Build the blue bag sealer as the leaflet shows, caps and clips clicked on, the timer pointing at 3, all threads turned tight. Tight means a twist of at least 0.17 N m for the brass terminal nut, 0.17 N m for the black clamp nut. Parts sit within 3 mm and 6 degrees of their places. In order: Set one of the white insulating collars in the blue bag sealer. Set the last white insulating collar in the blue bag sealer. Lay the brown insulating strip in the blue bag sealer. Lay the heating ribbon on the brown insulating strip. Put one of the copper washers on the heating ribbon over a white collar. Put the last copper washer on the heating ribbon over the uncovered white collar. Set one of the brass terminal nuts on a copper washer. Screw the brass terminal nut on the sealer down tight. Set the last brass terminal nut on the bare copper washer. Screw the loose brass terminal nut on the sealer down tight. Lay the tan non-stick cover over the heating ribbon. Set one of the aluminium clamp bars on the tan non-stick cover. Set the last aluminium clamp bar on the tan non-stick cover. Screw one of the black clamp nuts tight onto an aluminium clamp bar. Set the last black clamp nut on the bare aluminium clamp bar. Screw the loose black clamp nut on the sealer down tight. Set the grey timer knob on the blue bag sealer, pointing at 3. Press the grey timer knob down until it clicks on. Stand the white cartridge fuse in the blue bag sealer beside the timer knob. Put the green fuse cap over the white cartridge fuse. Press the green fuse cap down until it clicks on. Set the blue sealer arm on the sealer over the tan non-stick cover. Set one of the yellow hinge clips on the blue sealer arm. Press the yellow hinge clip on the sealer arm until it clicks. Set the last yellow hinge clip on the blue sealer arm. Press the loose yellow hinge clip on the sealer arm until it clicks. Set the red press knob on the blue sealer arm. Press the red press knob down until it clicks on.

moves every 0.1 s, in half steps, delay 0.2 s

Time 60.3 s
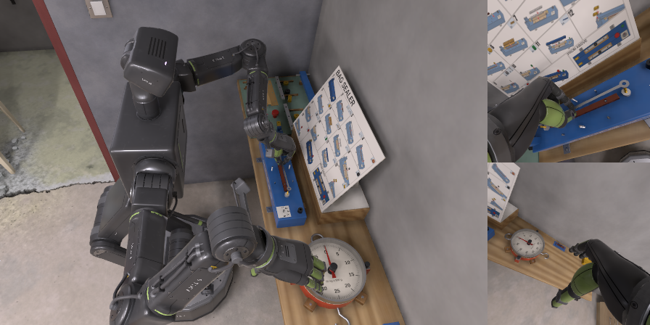C552 R525668311500600500600500506096t515488623i521606624m504606625r487607622l472604602e455677294 L541749444501600499403500475000t515462624i516447625m506455563r490458556l478458551e511686514

hold
L498502500502500500500
L496506498504502500500
L496508500
L498508502
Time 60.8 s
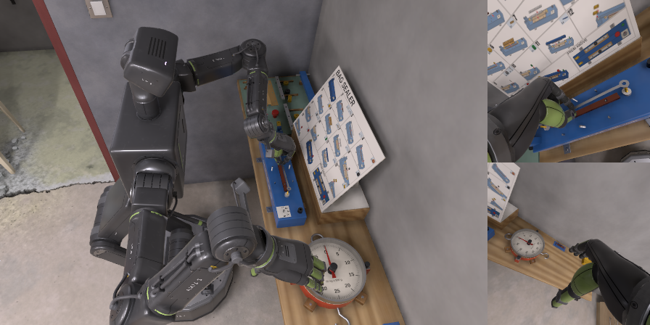C552 R525668311500600500600500506096t515488623i521606624m504606625r487607622l472604602e455677294 L540750444501600500403501476000t515462624i516447625m506455563r490458556l478458551e511686513

hold
hold
L498498500
hold
hold
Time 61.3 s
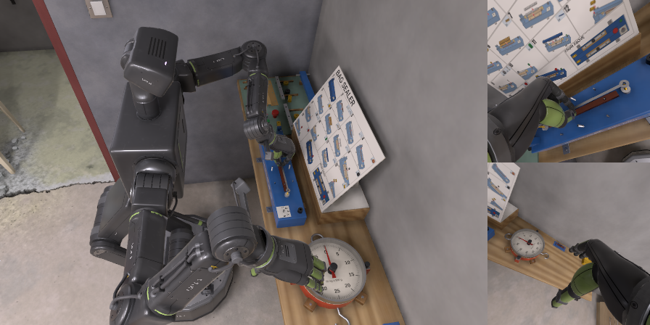C552 R525668311500600500600500506096t515488623i521606624m504606625r487607622l472604602e455677294 L540751444501600500403501476000t515462624i516447625m506455563r490458556l478458551e511687513

L498502502
L498506504498500498500
L498510504
L498514502
L500514502
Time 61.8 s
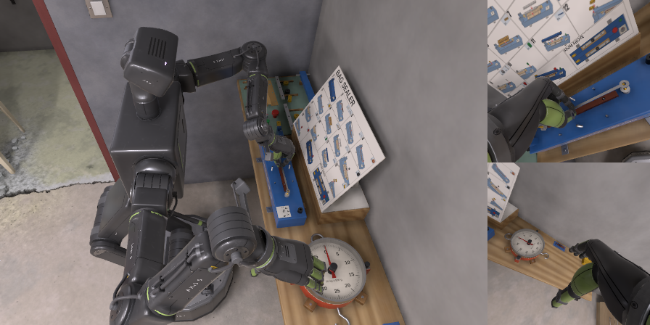C552 R525668311500600500600500506096t515488623i521606624m504606625r487607622l472604602e455677294 L540753444501600500403501476000t515462624i516447625m506455563r490458556l478458551e511688513

L498512502
L498508502
hold
L498498502
hold
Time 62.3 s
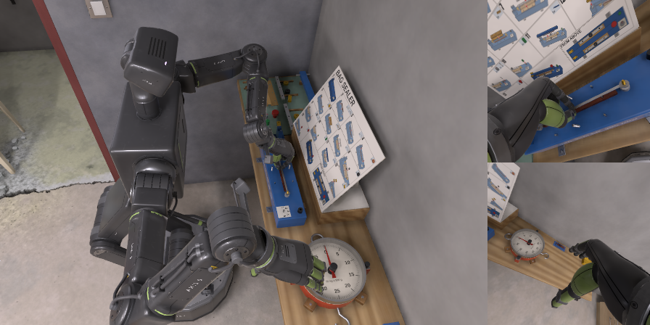C552 R525668311500600500600500506096t515488623i521606624m504606625r487607622l472604602e455677294 L541756444501600500403501476000t515462624i516447625m506455563r490458556l478458551e511690513

Lt502494498i501506498r500499500
Lt500498499i500502499
Lt500501500i500499500r500501500
Lt500503500i500497500r500501500
Lt500504500i500496500
hold
Li499496500m500500501r500500501l500500501
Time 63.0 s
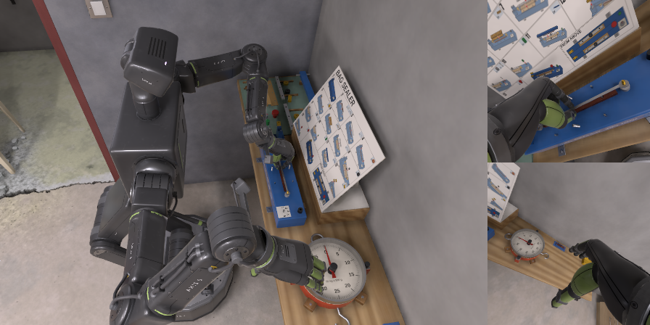C552 R525668311500600500600500506096t515488623i521606624m504606625r487607622l472604602e455677294 L541756444501600500403501476000t515465624i516445625m506455563r490458556l478458551e511690513

Lt500500501i499497500m500502504r500500503l500501503
Li499497500m500501507r500501504l501503504
Lm500500505r500501507l501502505
Lm500500503l500501503
Lt500501500m500500502r500500504l500500502
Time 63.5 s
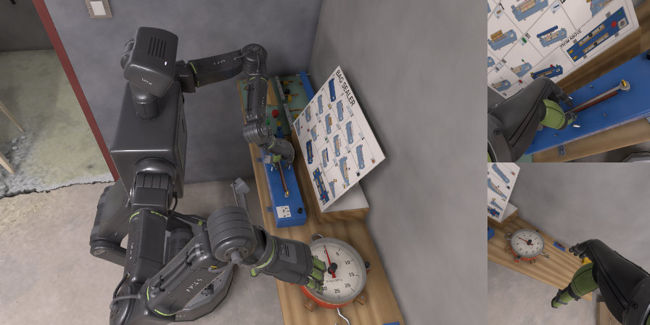C552 R525668311500600500600500506096t515488623i521606624m504606625r487607622l472604602e455677294 L541756444501600500403501476003t515467624i516440625m506457567r490459559l478460553e511690513

Lm500500502r500500502l500500502
L498496502m500500502r500500502
L498484502m500500502
L498470502m500500502l501500502
L498452508m500500502e494468506
